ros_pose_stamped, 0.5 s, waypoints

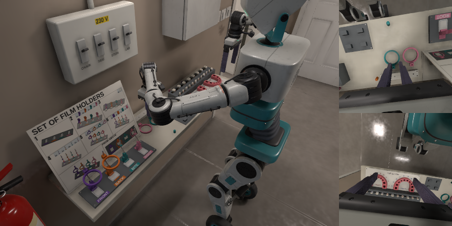R 290 -200 222, 0 0 -100, 0 100 0, 128. L 496 251 61, 0 0 -100, 1 100 0, 25. Base. Camera -111 930 795, 45 -63 -63, -81 -59 2
right_pose: {position: {x: 0.2898, y: -0.2000, z: 0.2224}, orientation: {x: 0.000, y: 1.000, z: 0.000, w: 0.001}}
right_gripper: {position: 0.1280}
left_pose: {position: {x: 0.4964, y: 0.2507, z: 0.0608}, orientation: {x: -0.003, y: -1.000, z: -0.001, w: 0.001}}
left_gripper: {position: 0.0249}
base: {forward: 0.0000, left: 0.0000, turn_left: 0.000}

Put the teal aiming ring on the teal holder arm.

right_pose: {position: {x: 0.2896, y: -0.2002, z: 0.2224}, orientation: {x: 0.000, y: 1.000, z: 0.000, w: 0.000}}
left_pose: {position: {x: 0.5248, y: 0.2369, z: 0.0339}, orientation: {x: -0.003, y: -1.000, z: 0.000, w: -0.005}}
base: {forward: 0.0001, left: 0.0000, turn_left: 0.000}
